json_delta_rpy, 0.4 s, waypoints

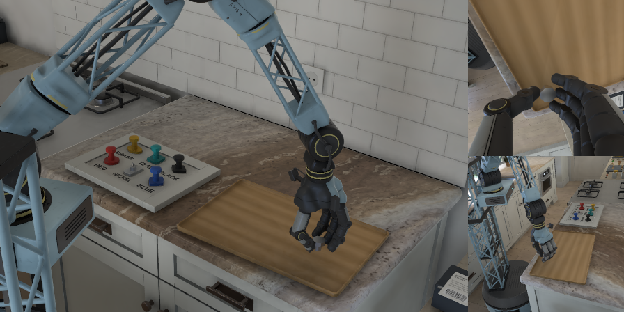R 439 -552 1001, 5 -5 -100, 75 -66 7, 27, tips 0 -23 175, 30 18 177, 0 27 179, -30 18 177. Camera -863 -718 1913, 85 25 -47, 29 -96 2

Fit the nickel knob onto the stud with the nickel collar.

{"arm": {"position": {"x": 39.3, "y": 87.3, "z": 21.3}, "rotation": {"roll": 0.0, "pitch": -0.7, "yaw": 37.1}, "grip": 0.08, "thumb": {"thumb_x": 0.0, "thumb_y": 6.9, "thumb_z": -2.1}, "index": {"index_x": 0.0, "index_y": -0.1, "index_z": 0.0}, "middle": {"middle_x": 0.0, "middle_y": -11.5, "middle_z": -3.0}, "ring": {"ring_x": 0.0, "ring_y": -0.1, "ring_z": 0.1}}}
